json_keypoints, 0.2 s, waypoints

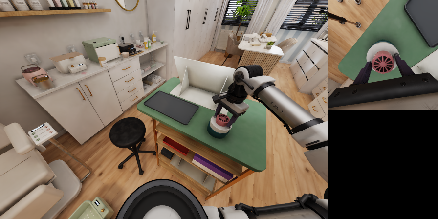R 595 -304 100, 0 0 -100, 93 37 0, 66. Base. Camera 252 -4 500, 72 -3 -69, -5 -100 0
{"arm": {"points": [594.7, -304.2, 220.1, 554.9, -320.1, 100.0, 635.2, -288.0, 100.3]}, "base": [0.0, 0.0, 0.000]}

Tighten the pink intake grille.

{"arm": {"points": [594.8, -304.5, 220.1, 573.5, -312.7, 100.1, 616.8, -295.8, 100.2]}, "base": [0.1, 0.0, 0.000]}
